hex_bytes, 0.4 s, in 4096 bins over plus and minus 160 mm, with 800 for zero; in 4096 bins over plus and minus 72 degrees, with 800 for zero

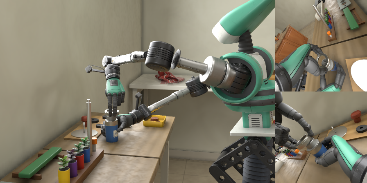R -109 456 1453, -20 25 -95, -98 0 21, 47, tips 16 17 124, 21 79 125, 4 79 125, -13 78 121, -28 77 109. L -110 370 1443, 0 100 0, -19 0 98, 55, tips 15 -12 124, 24 -81 125, 7 -82 125, -10 -43 56, -22 -41 51. Base. Camera 1364, 0 19 98, 100 0 0

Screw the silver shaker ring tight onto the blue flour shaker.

7F2802802800800800AAD7ED7C28188028328087FD81D8028008008008008008007FA7FF89B80080080095A800800800800800800800800800800800800800800800800800800
